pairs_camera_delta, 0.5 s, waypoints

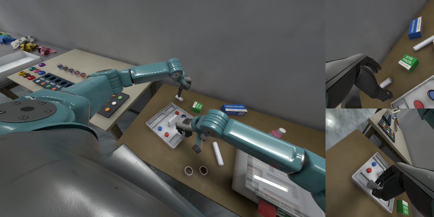R 106 123 539, 16 60 78, -70 -49 52, 14, tips 15 32 124, 21 60 126, 4 61 125. L 128 -104 679, -1 64 77, -65 58 -49, 70, tips 15 -4 124, 21 -89 125, 4 -89 125. Base. Camera 593, 0 -64 -77

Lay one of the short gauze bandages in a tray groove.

R: position x=-39 y=+20 z=+46 rotation rx=+0.0 ry=-1.3 rz=-1.5 grip=-1 thumb thumb_x=+0 thumb_y=+0 thumb_z=+0 index index_x=+0 index_y=+0 index_z=-1 middle middle_x=+0 middle_y=+0 middle_z=+0 | L: position x=+0 y=+0 z=+0 grip=+1 thumb thumb_x=+0 thumb_y=+0 thumb_z=+0 index index_x=+0 index_y=+1 index_z=+0 middle middle_x=+0 middle_y=+0 middle_z=+0 | base forward=+0 left=+0 turn_left=+0.0
